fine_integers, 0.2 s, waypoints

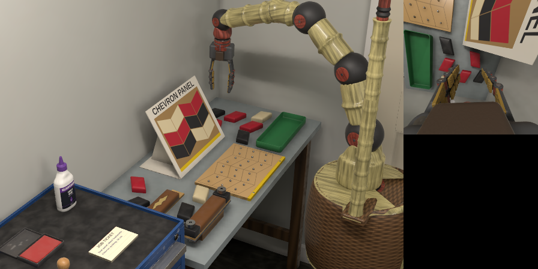R 686 -155 199, 1 0 -100, 95 30 1, 60. Camera -486 1854 1268, 47 -74 -49, -85 -53 0
68621,-15546,19937,18482,25259,87,5970

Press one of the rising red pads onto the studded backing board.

68643,-15571,15684,18484,25262,80,5973
